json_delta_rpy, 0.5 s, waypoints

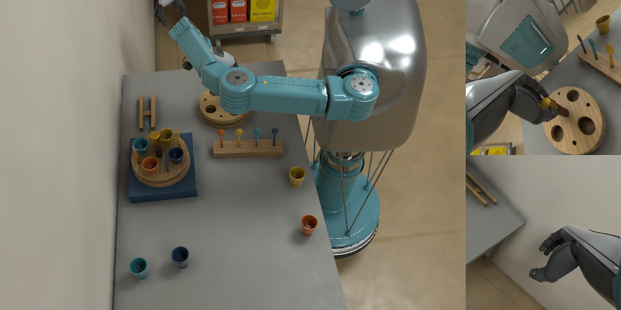R 673 -255 138, -1 0 -100, 95 32 -1, 44, tips 15 17 125, 21 76 126, 5 76 125. L 448 33 137, 0 0 -100, 97 23 0, 28, tips 21 -25 124, 21 -70 125, 3 -67 124. Base. Camera 274 1056 1170, 9 -58 -81, -99 -12 -2

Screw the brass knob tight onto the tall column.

{"right": {"position": {"x": 0.0, "y": 0.0, "z": -0.1}, "grip": 0.47, "thumb": {"thumb_x": 0.1, "thumb_y": 0.1, "thumb_z": 0.0}, "index": {"index_x": 0.0, "index_y": 0.1, "index_z": 0.0}, "middle": {"middle_x": 0.1, "middle_y": -0.1, "middle_z": 0.6}}, "left": {"position": {"x": -0.1, "y": -0.1, "z": 0.0}, "rotation": {"roll": 0.0, "pitch": 0.0, "yaw": 12.1}, "grip": 0.39, "thumb": {"thumb_x": -5.7, "thumb_y": 4.9, "thumb_z": 0.0}, "index": {"index_x": 0.0, "index_y": -2.1, "index_z": 0.0}, "middle": {"middle_x": 1.3, "middle_y": -5.9, "middle_z": 1.0}}}
